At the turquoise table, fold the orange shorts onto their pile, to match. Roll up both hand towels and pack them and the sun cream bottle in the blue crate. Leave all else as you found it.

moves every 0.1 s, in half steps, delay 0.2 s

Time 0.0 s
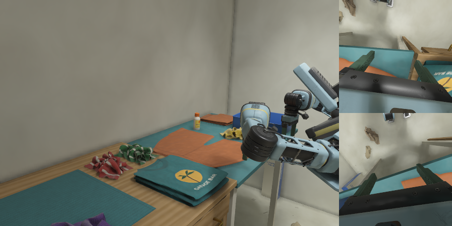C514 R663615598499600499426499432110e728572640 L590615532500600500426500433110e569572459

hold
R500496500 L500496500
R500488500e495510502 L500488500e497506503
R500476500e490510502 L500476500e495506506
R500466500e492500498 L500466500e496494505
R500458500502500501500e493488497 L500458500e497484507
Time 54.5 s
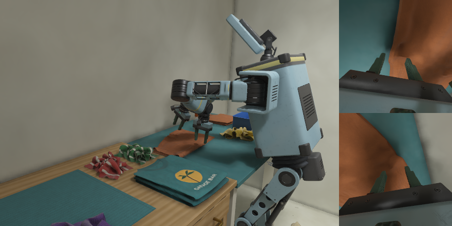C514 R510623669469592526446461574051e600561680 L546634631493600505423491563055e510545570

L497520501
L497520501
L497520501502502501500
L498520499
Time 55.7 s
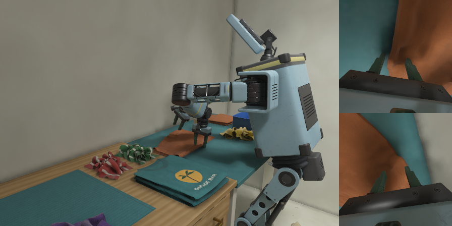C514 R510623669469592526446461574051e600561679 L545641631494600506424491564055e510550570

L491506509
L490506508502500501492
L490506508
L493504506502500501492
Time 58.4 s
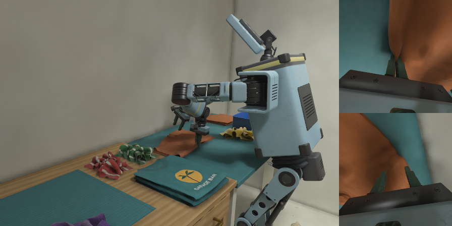C514 R510623668470592524443462573051e600561679 L542640633492600506423490564005e510549571

R507506485493494490503 L515498487
R506508483492494490500 L516500485
R508508482492494490500 L517500486
R508508482492494490500 L520502485
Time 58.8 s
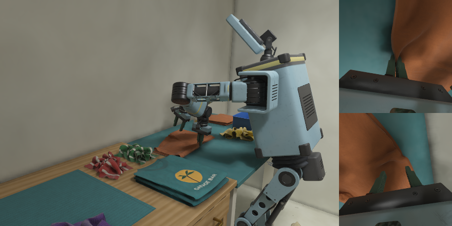C514 R512624665475595519437469571054e599561677 L546640630492600506423490564005e510549570

R510508483492496490500 L521500483
R511510481492496488500 L522500481
R509510480492494488500 L522500481
R510510478492494490500 L523502480
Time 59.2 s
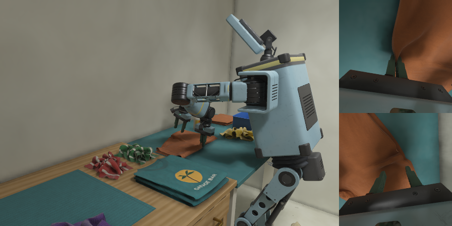C514 R514626662481597513433478571054e598562676 L549640628492600506423490563005e510549570

R512510479492496490500 L525502479
R513510477492496490500 L528500478
R513510477492494490500 L528500478e502500505
R513512475492494490500 L529500476
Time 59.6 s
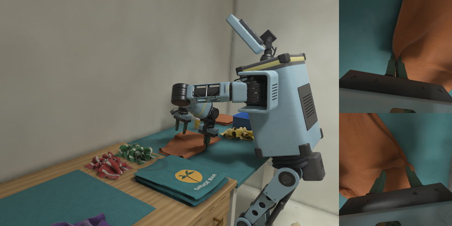C514 R516628657489599507429488569054e596562673 L554640623492600506423490563005e510550569

R515514476492494488500 L531500475
R513514475492494488500 L532502473
R514512474492496490500 L533502471
R517514473492496490500 L536502470
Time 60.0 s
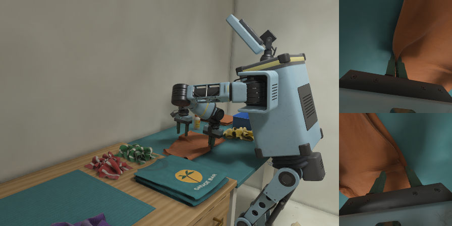C514 R519631652498600501425498566054e595564670 L561640618493600506423490563005e510551570

R516514474492496490500 L535500472
R510508483494496493500 L521500483
L507500494
hold
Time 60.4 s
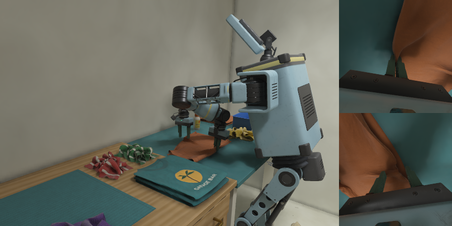C514 R522634646505600495423507564054e594565666 L568640612493600506423490563005e511554571

hold
R502508501500500500505
R504514502500500500510
R504518502
R503516503501502498500
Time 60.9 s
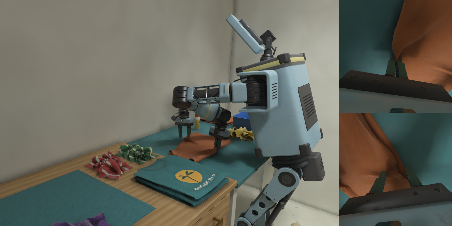C514 R523635646506600495423508563061e594566666 L568640612493600506423490564005e511554571

R502516501
R500516500
R501516498
R500514500
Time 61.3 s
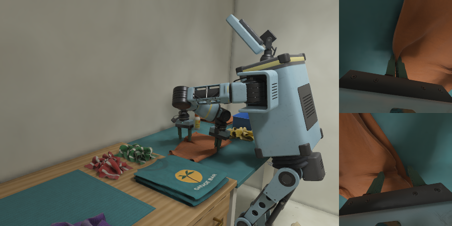C514 R523638647507600495424508564064e594567664 L568640612493600506423491564005e511554571

R499516502
R499518502
hold
hold
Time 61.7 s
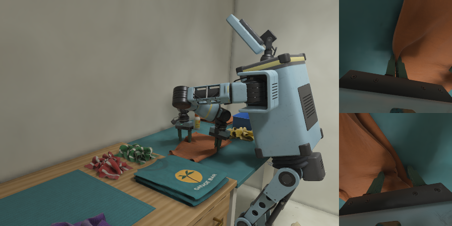C514 R523641647507600495424509564064e594568663 L568640612493600506423490564005e511554571

hold
R503506499500498500494
R503506497500498500488
R507506494
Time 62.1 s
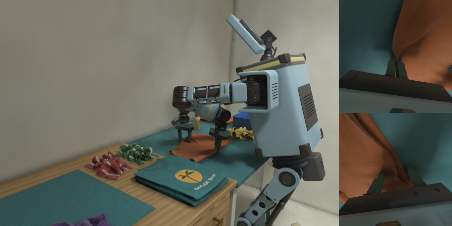C514 R523641647506600495424508564063e594569663 L568640612493600506423490564005e511554571

R508504493498500499490
R508504493
R506504496498500499495
R507504494
